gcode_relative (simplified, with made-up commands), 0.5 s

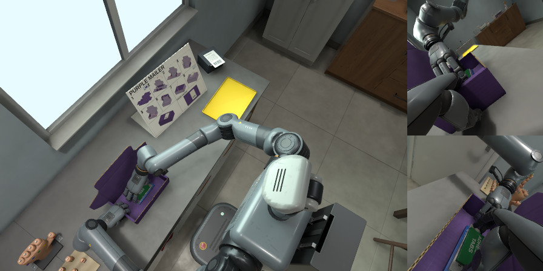R 524 122 52, 1 0 -100, 3 100 0, 88, tips 17 -5 124, 28 99 124, 6 100 124, -17 99 121. L 524 246 17, -1 -24 -97, 2 97 -24, 3, tips 17 -40 121, 25 -60 124, 6 -60 125, -14 -61 121. Camera 189 248 1232, 19 -40 -90, -83 -55 6

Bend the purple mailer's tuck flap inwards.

T1 G91 G1 X-11.9 Y-0.4 Z77.4 A0.6 B-0.5 C-10.7 S87.7
T2 G91 G1 X0.0 Y0.0 Z0.0 A0.0 B0.0 C0.0 S0.0
